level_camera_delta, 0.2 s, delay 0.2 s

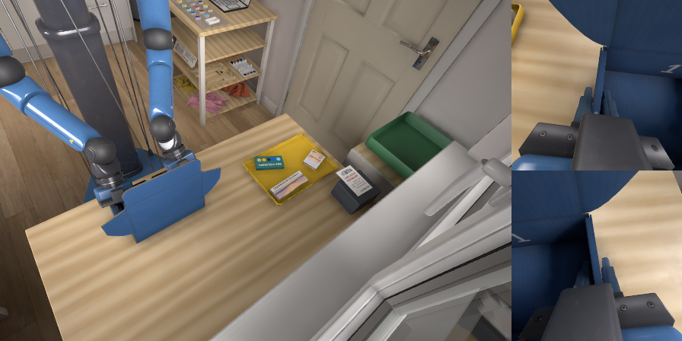R -281 804 375, 27 78 -56, -79 -15 -60, 20. L -96 803 511, 46 77 -44, -80 14 -59, 18. Base. Camera 834, 11 79 60, 99 -14 0

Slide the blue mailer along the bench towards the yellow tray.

R522493514496500498491 L521494514499500497490 B500500500
